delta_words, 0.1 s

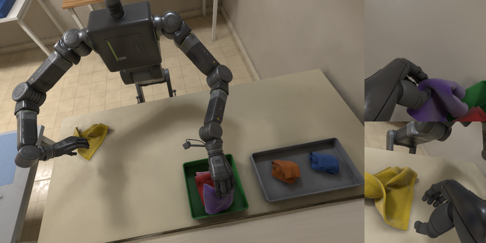R -602 803 328, 4 100 6, 65 -8 76, 46, tips 15 16 124, 21 77 125, 4 78 125, -13 78 122, -28 80 109. L 65 730 108, 10 78 -62, -13 62 77, 6, tips 14 -41 122, 21 -62 126, 5 -62 126, -13 -57 123, -28 -56 109. Base. Camera 910, -9 87 49, 99 10 0

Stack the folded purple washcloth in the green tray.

R right 0 open 1t500501500i500499500m500500500r500500500l500500500 L left 4 down 11 away 16 tipaway 2 tipleft 1 close 6t504475488i499519493m500510496r500503499 B500500500
